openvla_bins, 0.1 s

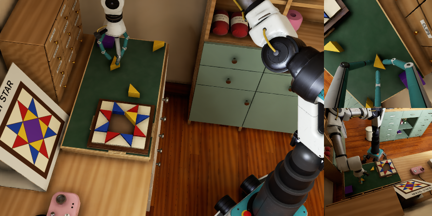R -183 -195 1520, -7 61 79, -30 -77 57, 34, tips 0 -23 200, 20 12 200, -20 12 200. Base. Camera 1165, 6 -61 -79

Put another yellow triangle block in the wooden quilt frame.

128 129 130 128 128 128 49 128 128 128 128 128 128 128 128 128 128 128 128
